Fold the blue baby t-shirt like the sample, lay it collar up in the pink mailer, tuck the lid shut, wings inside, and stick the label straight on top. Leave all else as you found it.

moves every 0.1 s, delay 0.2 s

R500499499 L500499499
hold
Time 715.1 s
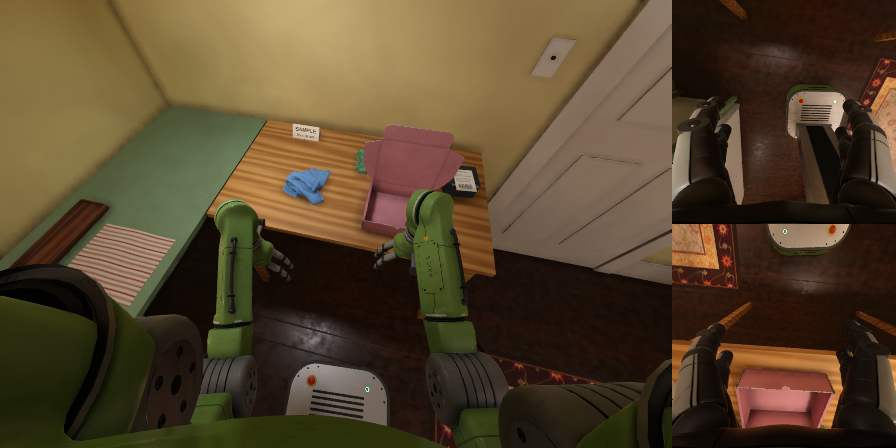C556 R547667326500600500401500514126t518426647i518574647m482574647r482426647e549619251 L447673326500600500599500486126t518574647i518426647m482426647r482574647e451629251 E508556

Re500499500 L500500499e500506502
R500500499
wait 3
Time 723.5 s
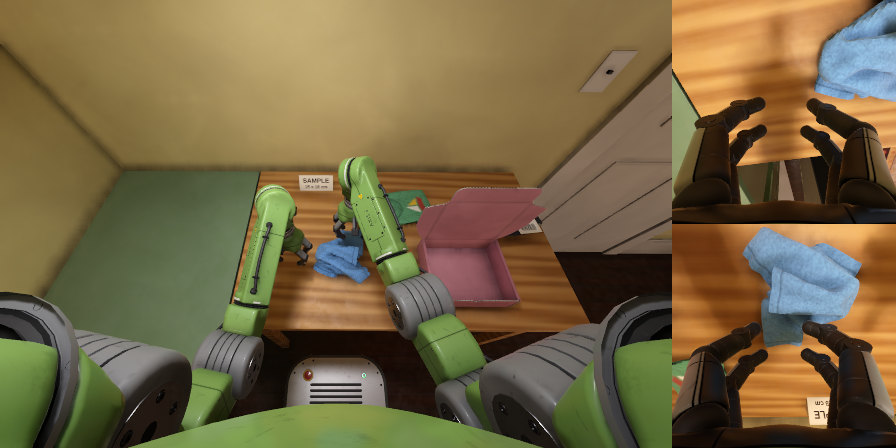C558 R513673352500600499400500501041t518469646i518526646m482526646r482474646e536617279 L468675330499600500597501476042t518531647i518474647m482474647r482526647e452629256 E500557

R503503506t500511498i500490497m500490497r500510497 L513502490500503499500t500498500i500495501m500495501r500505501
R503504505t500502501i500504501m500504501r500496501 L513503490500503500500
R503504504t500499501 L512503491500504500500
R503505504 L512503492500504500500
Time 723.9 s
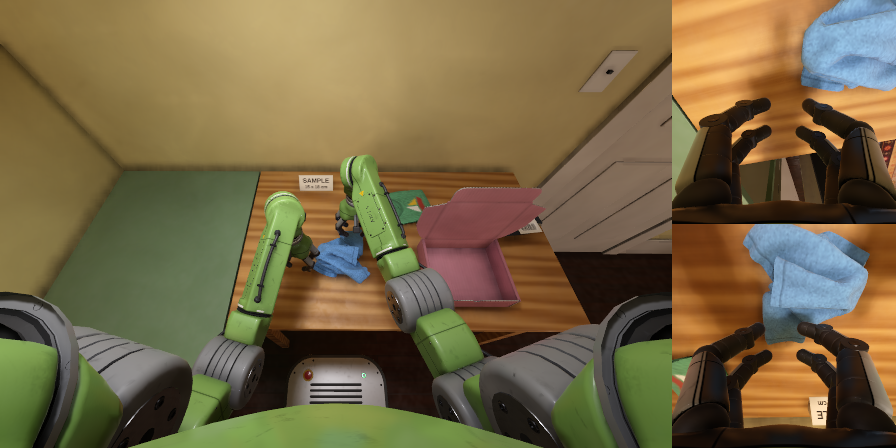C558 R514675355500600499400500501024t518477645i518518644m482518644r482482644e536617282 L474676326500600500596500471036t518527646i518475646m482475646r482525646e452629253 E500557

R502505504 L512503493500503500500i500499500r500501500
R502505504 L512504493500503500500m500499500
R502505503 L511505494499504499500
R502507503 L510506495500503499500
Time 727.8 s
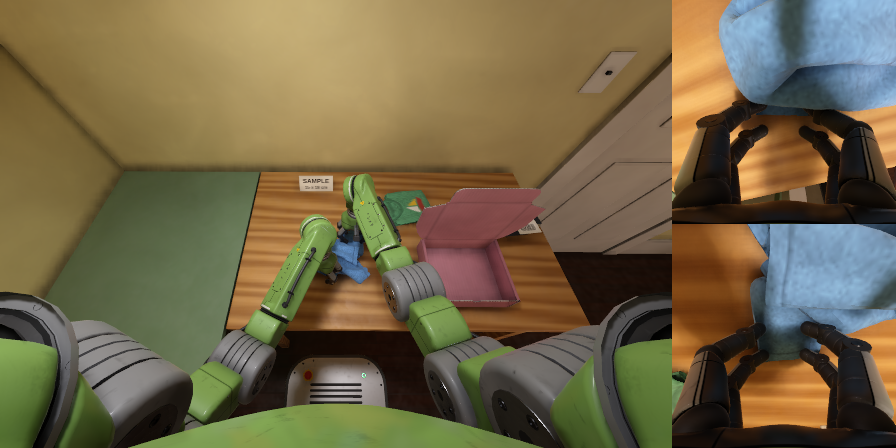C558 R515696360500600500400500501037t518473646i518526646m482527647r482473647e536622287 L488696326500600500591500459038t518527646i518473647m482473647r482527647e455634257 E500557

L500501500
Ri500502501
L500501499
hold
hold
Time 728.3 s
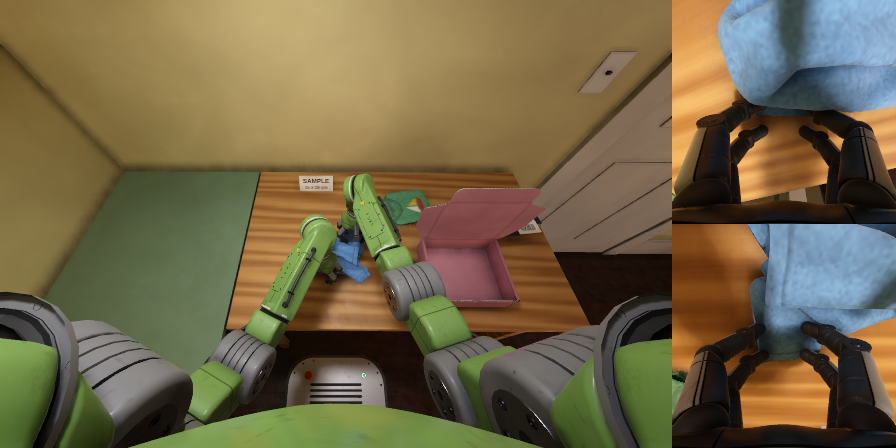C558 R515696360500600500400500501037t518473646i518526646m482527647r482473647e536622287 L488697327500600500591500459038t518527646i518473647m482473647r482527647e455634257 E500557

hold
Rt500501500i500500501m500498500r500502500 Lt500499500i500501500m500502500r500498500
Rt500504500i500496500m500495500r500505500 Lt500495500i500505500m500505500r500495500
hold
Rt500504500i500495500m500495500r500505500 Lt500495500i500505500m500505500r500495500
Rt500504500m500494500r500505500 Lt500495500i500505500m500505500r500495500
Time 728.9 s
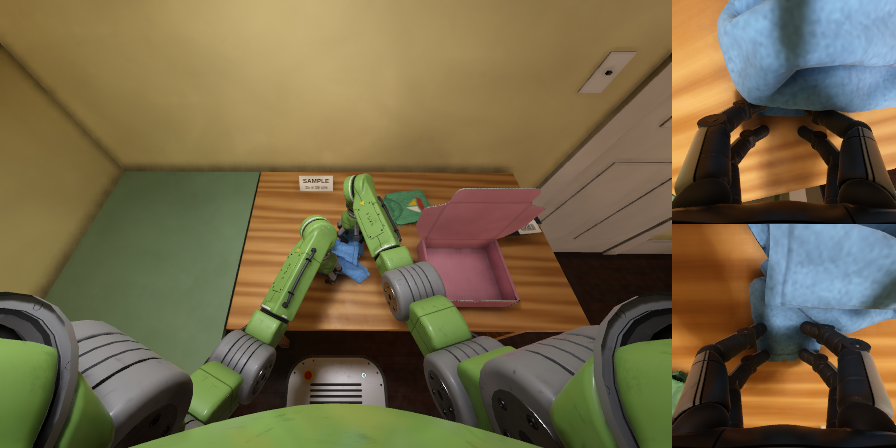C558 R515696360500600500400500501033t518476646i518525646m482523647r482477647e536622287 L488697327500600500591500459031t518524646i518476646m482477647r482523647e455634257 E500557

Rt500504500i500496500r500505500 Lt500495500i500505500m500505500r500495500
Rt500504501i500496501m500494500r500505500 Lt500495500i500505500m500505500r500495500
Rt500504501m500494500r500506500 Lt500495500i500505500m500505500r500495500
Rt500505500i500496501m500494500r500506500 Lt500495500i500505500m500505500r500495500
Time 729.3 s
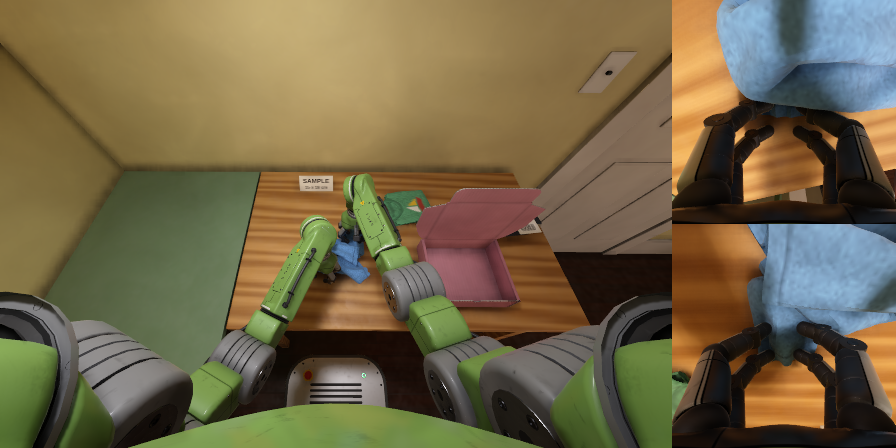C558 R515696360500600500400500501025t518481647i518521646m482518647r482482647e536622287 L488697327500600500591500459020t518518646i518482646m482482647r482518647e455634257 E500557

Rt500506500i500495500m500494500r500506500 Lt500495500i500505500m500505500r500495500
Rt500506500i500494500m500494500r500506500 Lt500495500i500505500m500505500r500495500
Rt500506500i500494500m500494500r500506500 Lt500495500i500505500m500505500r500495500
Rt500506500i500495500m500494500r500506500 Lt500495500i500505500m500505500r500495500
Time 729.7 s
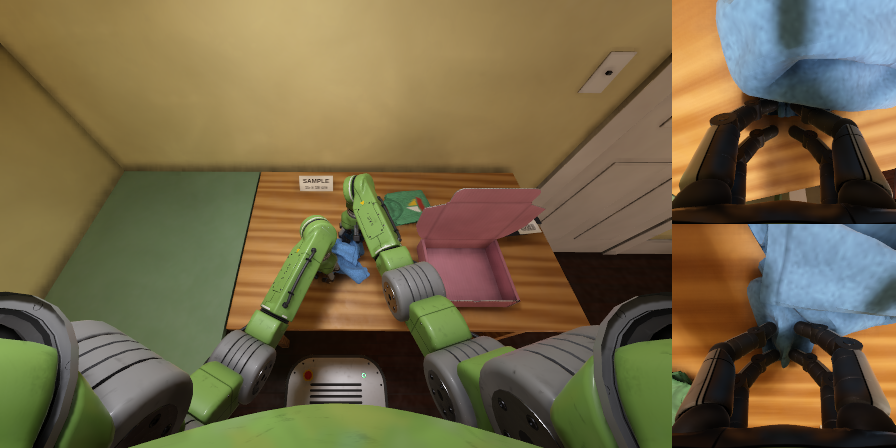C558 R515696360500600500400500501014t518487647i518517647m482510647r482489647e536622287 L488697327500600500591500459008t518511647i518487647m482488647r482512647e455634257 E500557

Rt500507499i500494499m500494499r500506499 Lt500495500i500505500m500505500r500495500
Rt500507499i500494500m500493499r500507499 Lt500495500i500505500m500505500r500495500
Rt500507499m500492499r500508499 Lt500494500i500506500m500505500r500495500
Rt500506500i500495500m500496499r500505499 Lt500493499i500507499m500506499r500494499
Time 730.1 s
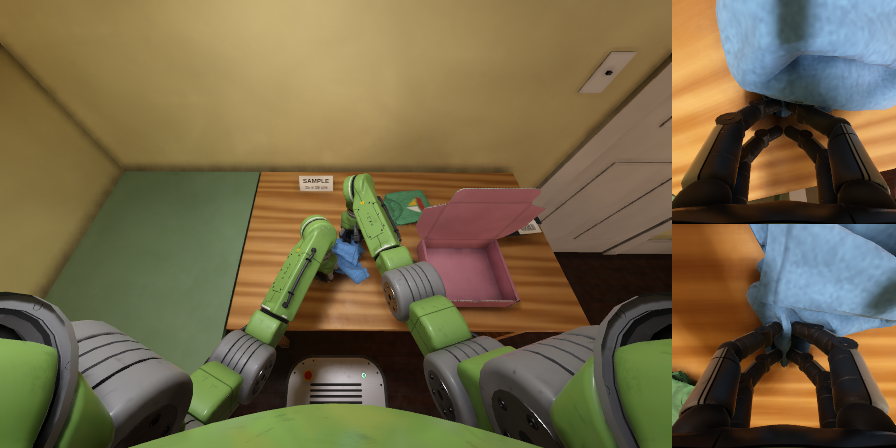C558 R515696360500600500400500501004t518493647i518514647m482509648r482491648e536622287 L488697327500600500591500459002t518508647i518490647m482493647r482507647e455634257 E500557

Rt500504498i500495498m500491496r500508496 Lt500498499i500503499m500507499r500493499
Rt500515492i500478490m500474486r500526486 Lt500488494i500517492m500515493r500485493
Rt500525484i500464479m500460474r500539474 Lt500477487i500532482m500529482r500471482
Rt500530480i500458472m500455466r500545467 Lt500468480i500543470m500541469r500460469
Ri500459473m500455467r500544467 Lt500468479i500543469m500540469r500460469
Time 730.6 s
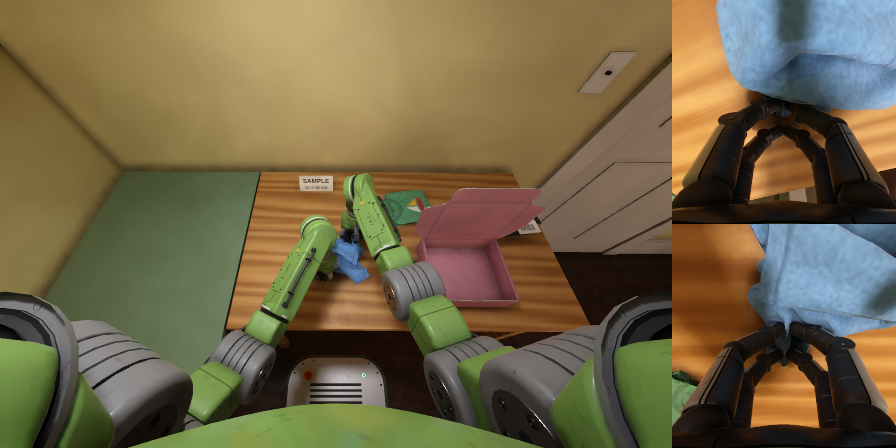C558 R515696360500600500400500501000t518496647i518512646m482508648r482492648e536622287 L488697327500600500591500459000t518507648i518491648m482495647r482505647e455634257 E500557

hold
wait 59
R502497499500501500500 L498496498500501500500
R503491500500503500500 L496490498500503500500
R504483501500505500500 L495483498500504500500
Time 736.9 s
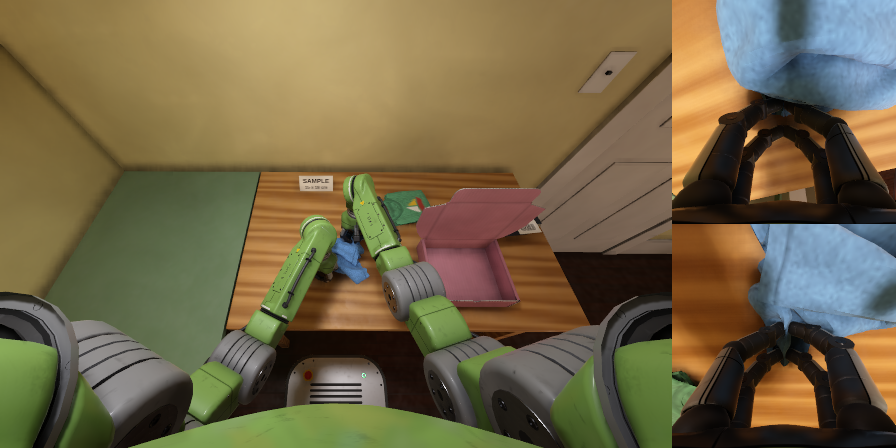C558 R516695360500600500400500502000t518496647i518511646m482508648r482493648e536622287 L488696326500600500591500458000t518507648i518491648m482495647r482504647e455634256 E500557

R505477502501506500500 L494479497500506500500
R505476501500506500500 L493477498500507500500
R505477500500508500500 L492478498500508500500
R505478499500512500500 L491479500500509500500
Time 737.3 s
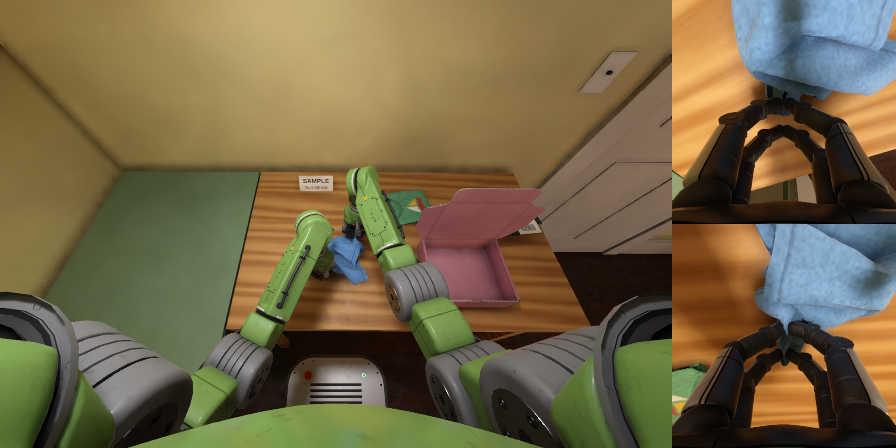C558 R518686361500600500401500511000t518496647i518511646m482508648r482493648e537620286 L485687326500600500586500449000t519507648i518491648m482495647r482504647e454632255 E500557

R505479497500515499500 L491480502500511500500
R505479495499516499500 L491480503499511500500
R505480493499516500500 L491480503499511501500
R504481492500517500500 L491480504500512501500
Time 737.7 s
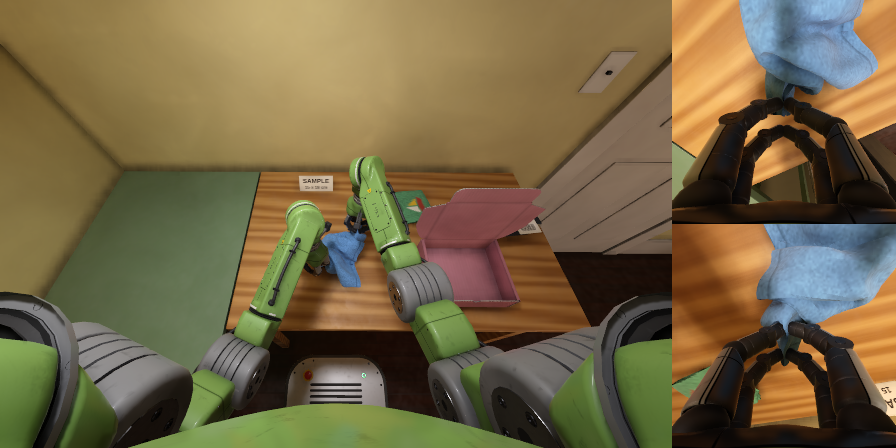C558 R520678360500600500405500530000t518496647i518511646m482508648r482493648e538618285 L481679326501600500578500438000t519507648i518491648m482495647r482504647e454630255 E500557

R504481491500517500500 L490480505500512500500
R504480490500516500500 L490481506500512500500
R505481490499516500500 L490481506500511500500
R505481490499517500500 L491480506500511501500
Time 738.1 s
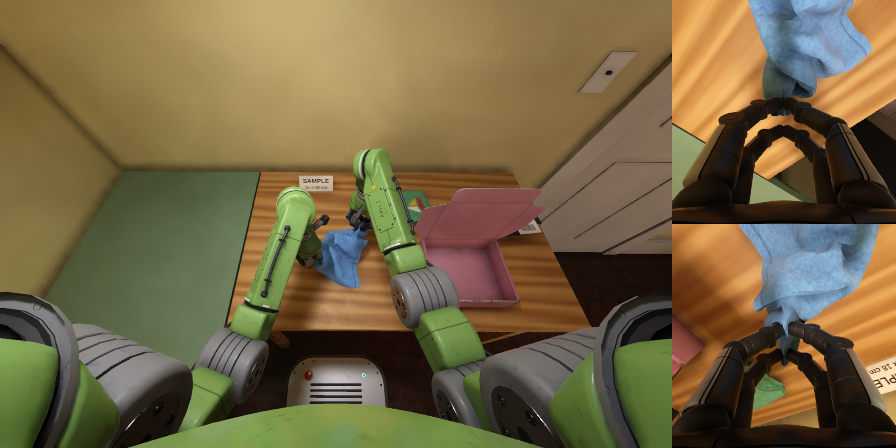C558 R522668356500600501417499555000t518496647i518511646m482507648r482493648e539617281 L477670330500600500564500423000t519507648i518491647m482495647r482504647e454627258 E500557

R504481490499517500500 L491481506500512501500
R505480490500516500500 L491480506500512500500
R505480490500516500500e501498497 L491480504500512500500e499483506
R505480490499516500500e501501500 L492479504500511500500e499481505
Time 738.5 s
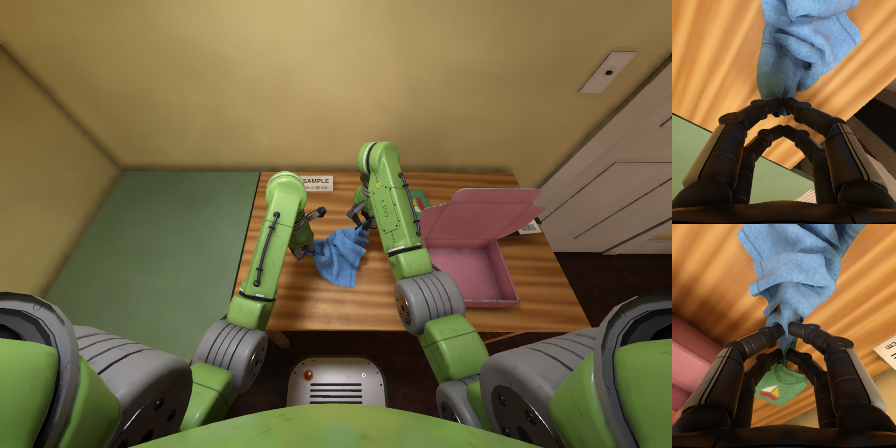C558 R524661353500600501431499572000t518496647i518511646m482507648r482493648e540615278 L473662332500600500551500414000t519507648i518491647m482495647r482504647e454623261 E500557

R505480489499516500500e500502502 L492479504500511500500e500482506
R505480489499517500500 L492479504500512501500
R505480489499517499500 L492479504500512501500
R506480489499516499500 L492478504500512500500
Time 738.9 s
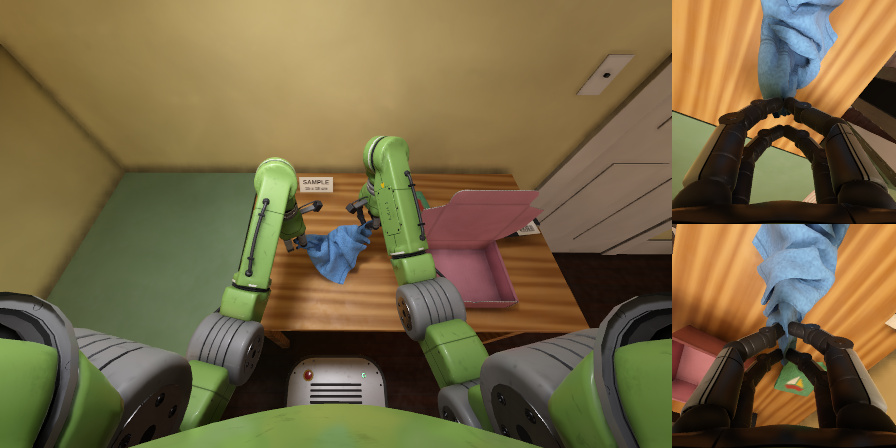C558 R526653348499600500454499589000t518496647i518511646m482507648r482493648e541617277 L469654335500600500533500406000t519507648i518491647m482495647r482504647e453617263 E500557

R506479488500516500500 L493478504500511500500
R506479488500516500500 L493478503500511500500
R506481489499515500500 L495483503500509500500
R504488493499510500500 L497492501
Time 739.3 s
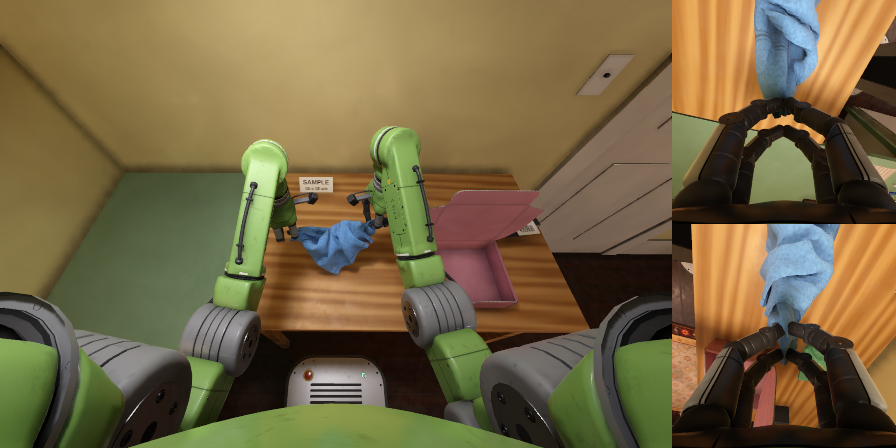C558 R529644343500600501477499597000t517496647i518510646m482507648r482493648e542611273 L466645337500600500517500401000t519507648i518491647m482495647r482504647e453610265 E500557

R501495497 L499498500500501500500
R500499499
hold
hold
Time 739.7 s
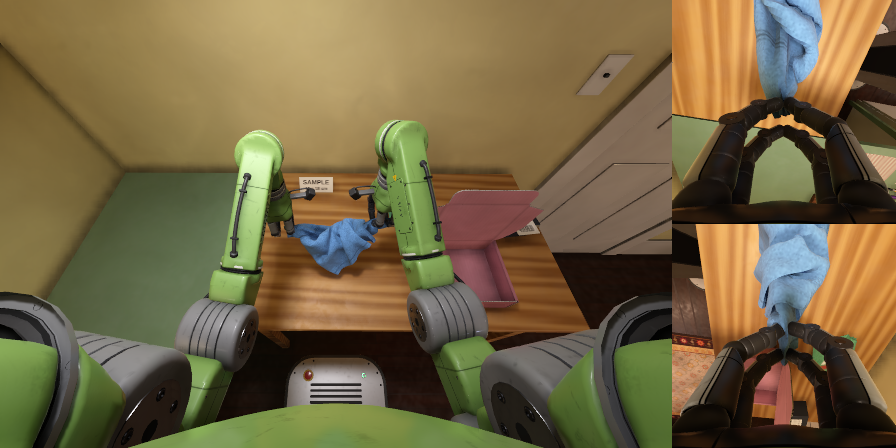C558 R529642342500600500482500598000t517496647i518510646m482507648r482493648e542607271 L465644337500600500515500401000t519507648i518491647m482495647r482504647e453609266 E500557

hold
hold
hold
hold
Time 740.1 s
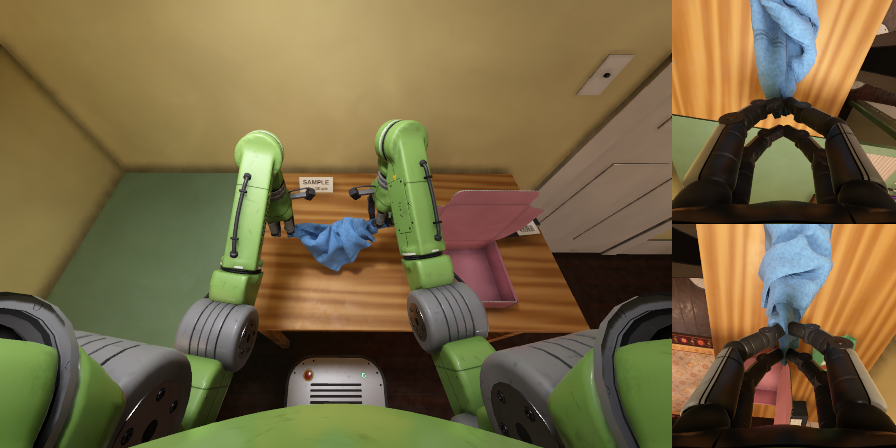C558 R529642342500600500482500598000t517496647i518510646m482507648r482493648e542607272 L465644337500600500515500401000t519507648i518491647m482495647r482504647e453609266 E500557

hold
hold
hold
hold
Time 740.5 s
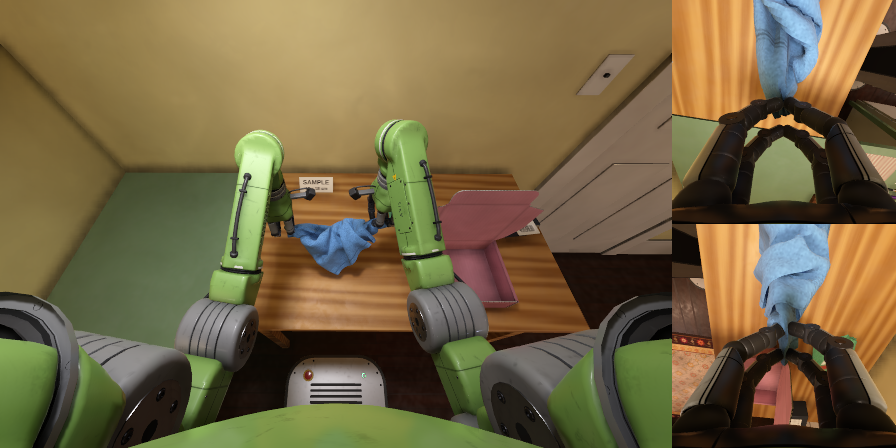C558 R529642342500600500482500598000t517496647i518510646m482507648r482493648e542607271 L465644337500600500515500401000t519507648i518491647m482495647r482504647e453609266 E500557

hold
hold
hold
hold
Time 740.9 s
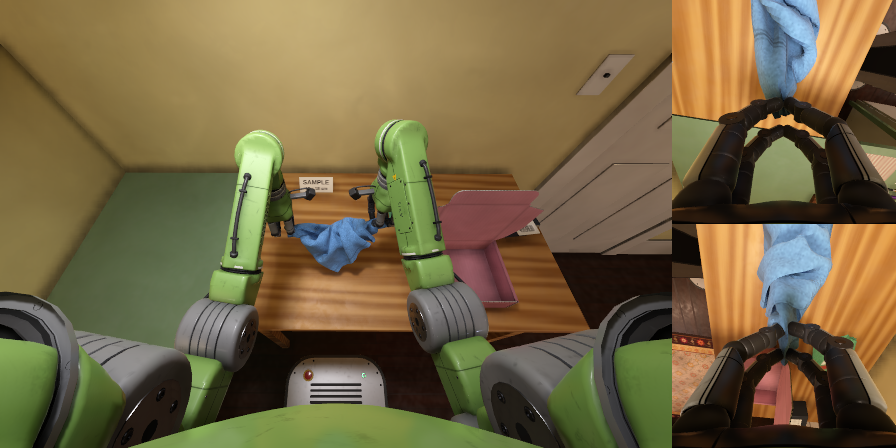C558 R529642342500600500482500598000t517496647i518510646m482507648r482493648e542607271 L465644337500600500515500401000t519507648i518491647m482495647r482504647e453609266 E500557

hold
R503500499500502500500 L497500501500502500500
R507501499500504500500 L494500503500503500500
R510502500500506500500 L491500506500505500500
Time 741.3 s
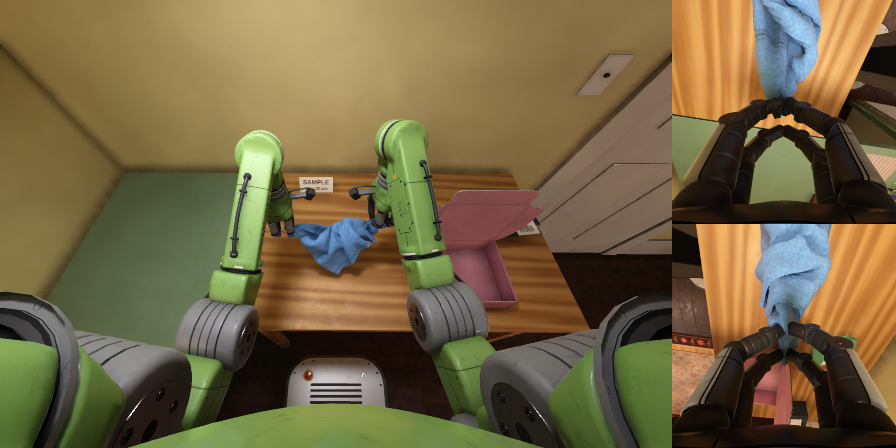C558 R530642342500600500484500599000t517496647i518511646m482507648r482493648e542607272 L464644338500600500513500401000t519507648i518491647m482495647r482504647e453609267 E500557

R512502501500508500500 L489499508500507500500
R513502501500508500500 L487499509501507500500
R513503501500508499500 L487500509501506500500
R511502500500507499500 L490500507500505500500
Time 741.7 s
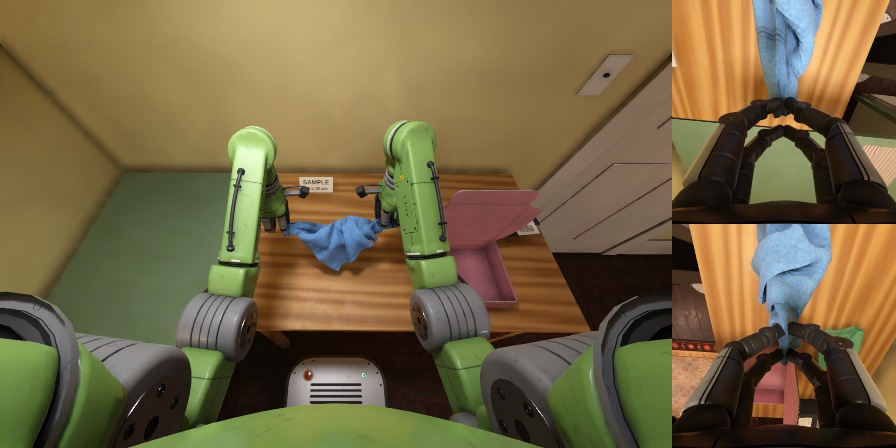C558 R535644343500600500495500600000t517496647i518510646m482507648r482493648e544608271 L460644342500600500504500400000t519507648i518491647m482495647r482504647e452609270 E500557

R508501500501505500500 L493500504500504501500
R504500499 L496499502
hold
hold
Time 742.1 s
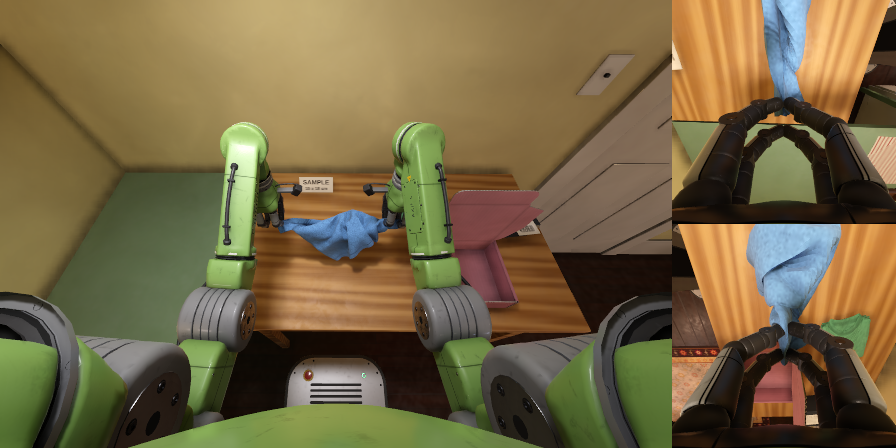C558 R538644343500600500501500600000t517496647i518510646m482507648r482493648e545610271 L457644344500600500499500400000t519507648i518491647m482495647r482504647e451610272 E500557

hold
hold
hold
hold
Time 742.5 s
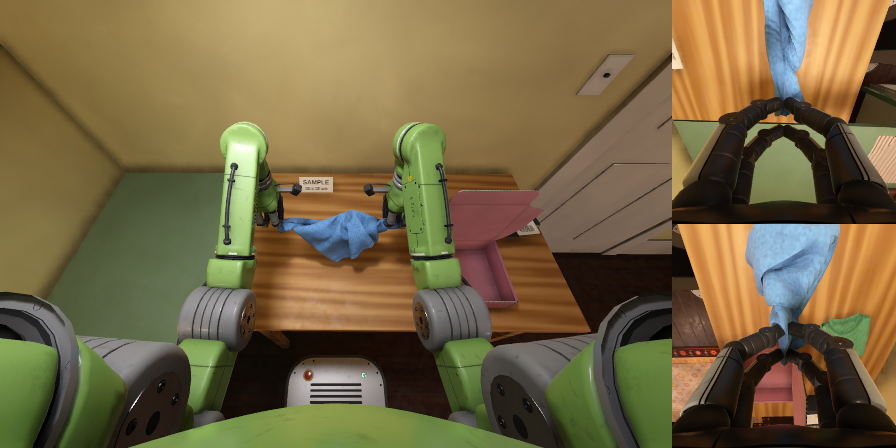C558 R538644343500600500501500600000t517496647i518510646m482507648r482493648e545610271 L457644344500600500499500400000t519507648i518491647m482495647r482504647e451610272 E500557

hold
hold
hold
R502499499 L498499499
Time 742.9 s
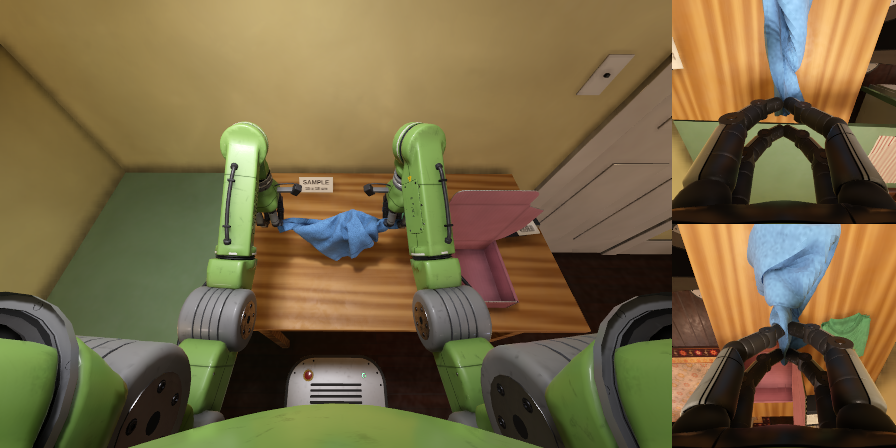C558 R538644343500600500501500600000t517496647i518510646m482507648r482493648e545610271 L457644344500600500499500400000t519507648i518491647m482495647r482504647e451610272 E500557

R504499499 L496499499
R506500499 L494499499
R508500499 L493500498
R507499499 L494500498
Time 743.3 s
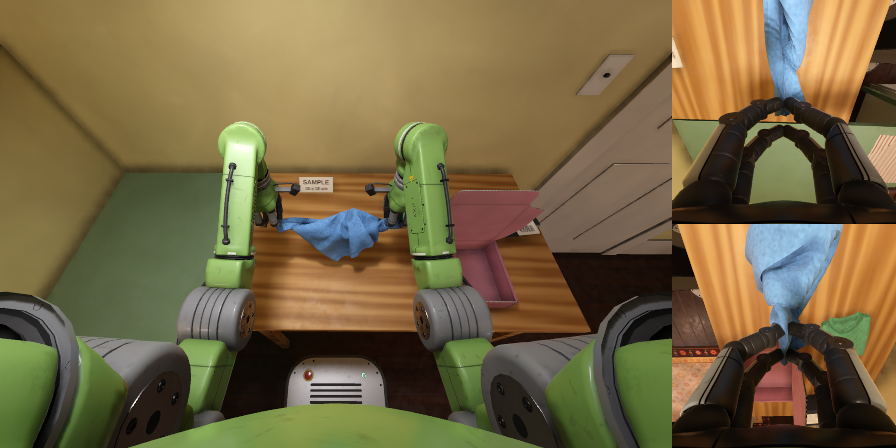C558 R540644343500600500501500600000t517496647i518510646m482507648r482493648e545610271 L455644344500600500499500400000t519507648i518491647m482495647r482504647e451610272 E500557

R505499499 L495499499
L497499499
hold
hold
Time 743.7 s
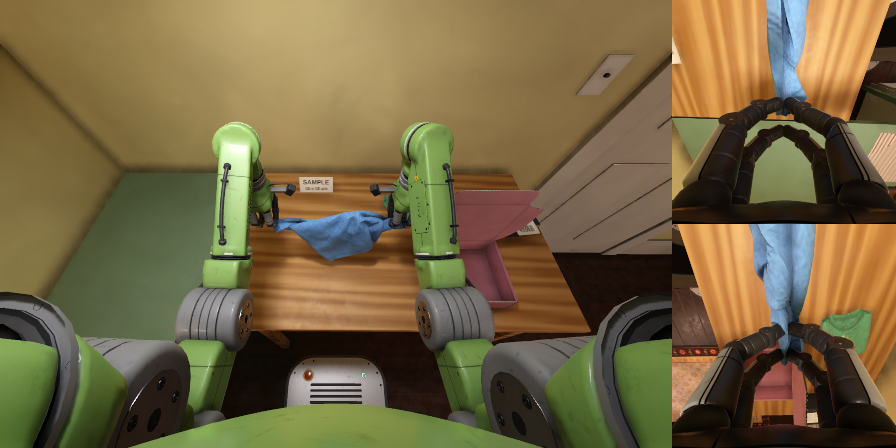C558 R542644343500600500501500600000t517496647i518510646m482507648r482493648e546610271 L453644344500600500499500400000t519507648i518491647m482495647r482504647e450610272 E500557

hold
R501499498
hold
hold
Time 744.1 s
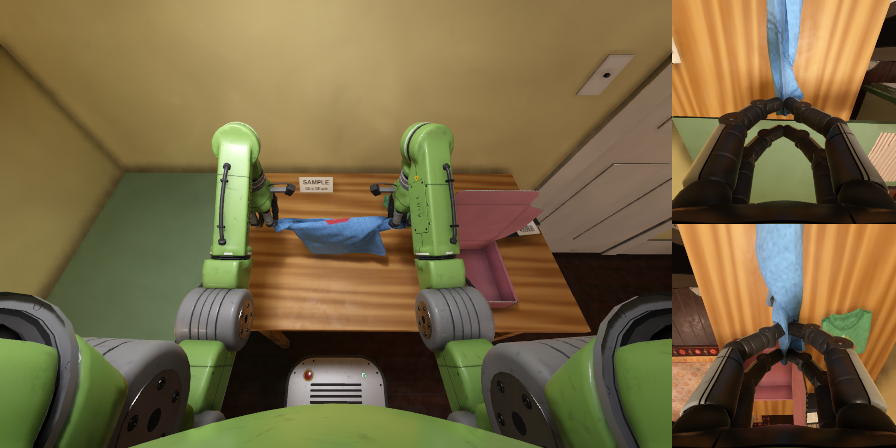C558 R542644343500600500501500600000t517496647i518510646m482507648r482493648e546610271 L453644344500600500499500400000t519507648i518491647m482495647r482504647e450610272 E500557

hold
hold
hold
hold
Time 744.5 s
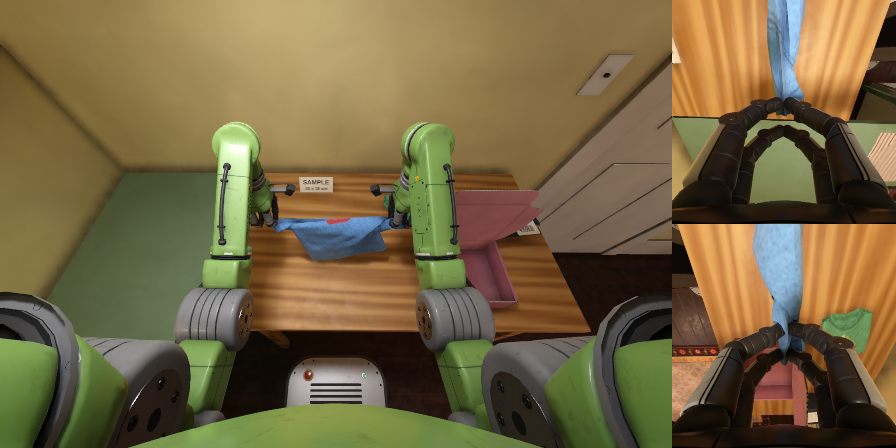C558 R542644343500600500501500600000t517496647i518510646m482507648r482493648e546610271 L453644344500600500499500400000t519507648i518491647m482495647r482504647e450610272 E500557

hold
hold
hold
hold
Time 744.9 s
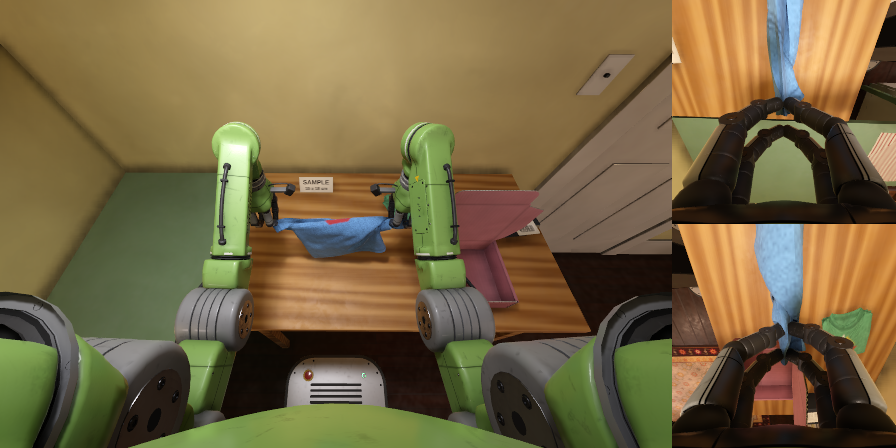C558 R542644343500600500501500600000t517496647i518510646m482507648r482493648e546610271 L453644344500600500499500400000t519507648i518491647m482495647r482504647e450610272 E500557

hold
hold
hold
hold
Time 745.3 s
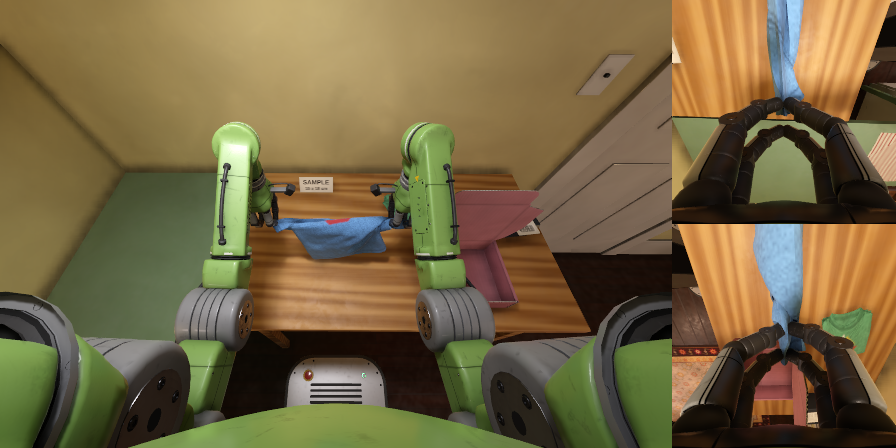C558 R542644343500600500501500600000t517496647i518510646m482507648r482493648e546610271 L453644344500600500499500400000t519507648i518491647m482495647r482504647e450610272 E500557

hold
hold
hold
hold
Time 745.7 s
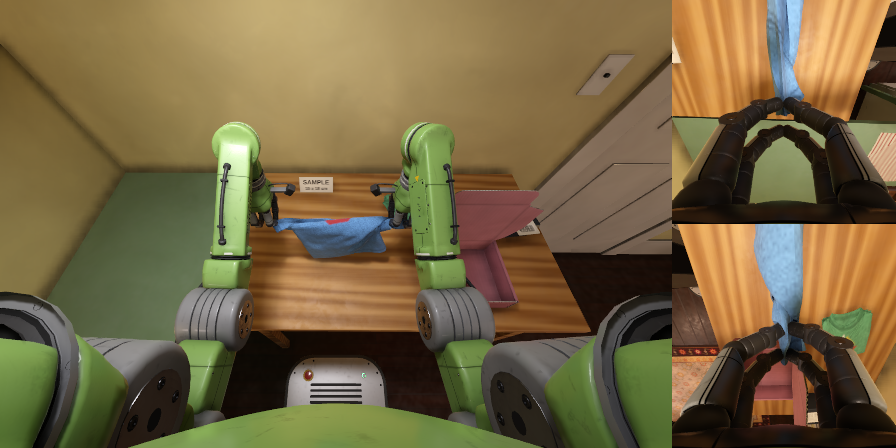C558 R542644343500600500501500600000t517496647i518510646m482507648r482493648e546610271 L453644344500600500499500400000t519507648i518491647m482495647r482504647e450610272 E500557

R499499504 L499499504501501500500
R498498510501501500500e499498510 L498498509
R497497516503501500500e498498511 L497497516503500500500
R496497520504500500500e498500514 L496497521504500500500e499500514
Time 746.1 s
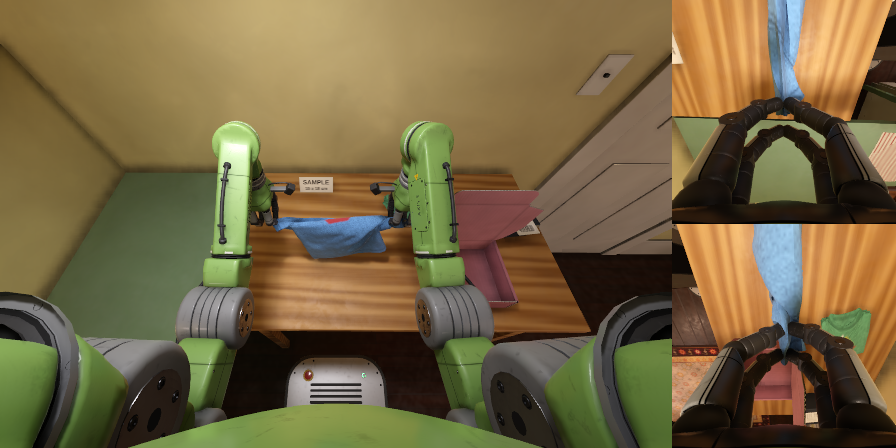C558 R541644347500600501502499600000t517496647i518510646m482507648r482493648e546609273 L453644347500600501498501400000t519507648i518491647m482495647r482504647e450610274 E500557

R496497522504500500500e498499515 L496497522504500499500e499495513
R496497522505500500500e498498514 L496497522504500500500e499496513
R496498521505500500500e499499507 L496498521505500500500e499500515
R497498521504500500500e499497506 L497498521505500500500e499500514
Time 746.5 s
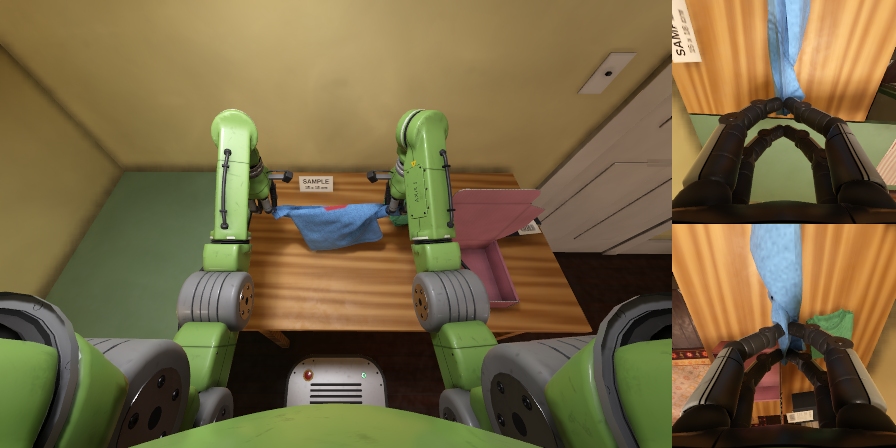C558 R540642356500600507501493600000t517496647i518510646m482507648r482493648e545607279 L451642357500600507499507400000t519506648i518491647m482495647r482504647e450607280 E500557

R497498522504500500500 L497498522505500500500
R497499522504500500500 L497499522505500500500
R497500522505500500500 L497500522505500500500
R497500522505500500500 L498500522504500500500
